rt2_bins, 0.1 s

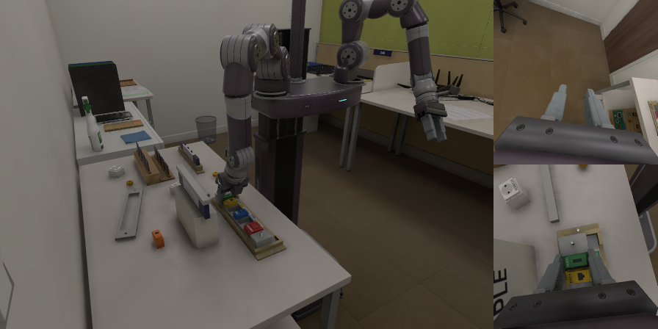R 162 -425 51, -50 -1 -87, 0 100 -1, 44. L 436 230 229, 63 -31 -71, -20 -95 24, 35. Base. Camera 970 -769 606, -79 41 -45, 47 88 -2

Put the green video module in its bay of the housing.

0 128 128 127 128 128 128 98 128 128 128 128 128 128 160 128 128 128
